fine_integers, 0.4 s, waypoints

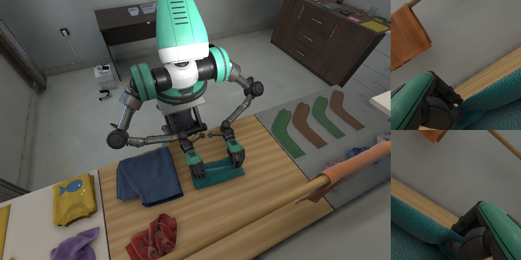R 492 -70 850, 67 7 -74, 74 -3 67, 7, tips 15 33 125, 21 56 127, 2 53 129, -14 49 123, -27 49 109. L 512 110 849, 66 -13 -74, -74 3 -67, 3, tips 16 -36 125, 22 -56 127, 0 -54 128, -13 -48 122, -27 -49 109. Base. Camera 831 -265 1738, -55 25 -80, 40 92 1
49222,-6966,84978,18220,18112,7684,728,1511,3252,12464,2103,5614,12721,164,5346,12917,-1353,4937,12291,-2709,4874,10934,51195,11002,84883,-17534,18960,-8090,343,1579,-3639,12490,2227,-5557,12712,27,-5405,12801,-1272,-4797,12203,-2739,-4873,10931,0,0,0

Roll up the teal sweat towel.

47774,-6680,84160,17795,17701,8216,54,1938,7145,10636,1892,2859,11507,526,3664,11986,-1280,4666,12164,-2701,4871,10934,49778,11274,84003,-17133,18560,-8590,0,1956,-7376,10625,1830,-2830,11474,456,-3883,11989,-1246,-4672,12204,-2739,-4869,10931,-1,5,3
